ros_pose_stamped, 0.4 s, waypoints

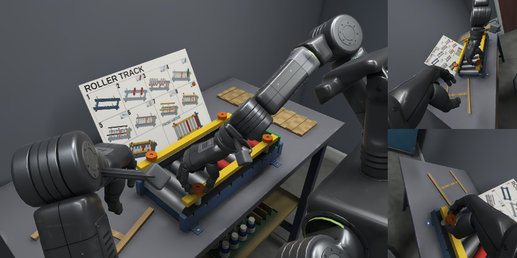R 386 178 124, 0 1 -100, 75 66 1, 22, tips 15 28 124, 24 63 124, 7 67 125, -10 43 56, -22 42 51. L 359 401 282, 11 -13 -99, -63 76 -17, 38, tips 15 -20 124, 24 -73 125, 6 -73 125, -10 -40 66, -22 -39 60. Base. Camera -3 609 693, 57 -60 -56, -72 -70 2
right_pose: {position: {x: 0.3860, y: 0.1782, z: 0.1238}, orientation: {x: -0.414, y: -0.910, z: -0.003, w: 0.000}}
right_gripper: {position: 0.0217}
right_thumb: {thumb_x: 0.0150, thumb_y: 0.0280, thumb_z: 0.1240}
right_index: {index_x: 0.0239, index_y: 0.0628, index_z: 0.1243}
right_middle: {middle_x: 0.0070, middle_y: 0.0666, middle_z: 0.1254}
right_ring: {ring_x: -0.0105, ring_y: 0.0428, ring_z: 0.0559}
right_little: {little_x: -0.0220, little_y: 0.0419, little_z: 0.0511}
left_pose: {position: {x: 0.3593, y: 0.4005, z: 0.2816}, orientation: {x: -0.338, y: 0.937, z: -0.080, w: 0.031}}
left_gripper: {position: 0.0384}
left_thumb: {thumb_x: 0.0149, thumb_y: -0.0200, thumb_z: 0.1241}
left_index: {index_x: 0.0239, index_y: -0.0734, index_z: 0.1255}
left_middle: {middle_x: 0.0060, middle_y: -0.0733, middle_z: 0.1250}
left_ring: {ring_x: -0.0101, ring_y: -0.0401, ring_z: 0.0657}
left_little: {little_x: -0.0217, little_y: -0.0394, little_z: 0.0595}
base: {forward: 0.0000, left: 0.0000, turn_left: 0.000}

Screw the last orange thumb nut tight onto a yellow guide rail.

right_pose: {position: {x: 0.3879, y: 0.1766, z: 0.1259}, orientation: {x: -0.422, y: -0.907, z: -0.001, w: 0.001}}
right_gripper: {position: 0.0088}
right_thumb: {thumb_x: 0.0144, thumb_y: 0.0280, thumb_z: 0.1240}
right_index: {index_x: 0.0240, index_y: 0.0639, index_z: 0.1243}
right_middle: {middle_x: 0.0078, middle_y: 0.0667, middle_z: 0.1254}
right_ring: {ring_x: -0.0107, ring_y: 0.0431, ring_z: 0.0557}
right_little: {little_x: -0.0213, little_y: 0.0412, little_z: 0.0512}
left_pose: {position: {x: 0.3596, y: 0.4003, z: 0.2815}, orientation: {x: -0.338, y: 0.937, z: -0.080, w: 0.030}}
left_gripper: {position: 0.0382}
left_thumb: {thumb_x: 0.0155, thumb_y: -0.0197, thumb_z: 0.1241}
left_middle: {middle_x: 0.0063, middle_y: -0.0727, middle_z: 0.1250}
left_ring: {ring_x: -0.0102, ring_y: -0.0401, ring_z: 0.0658}
left_little: {little_x: -0.0214, little_y: -0.0395, little_z: 0.0595}
base: {forward: 0.0000, left: -0.0001, turn_left: 0.000}
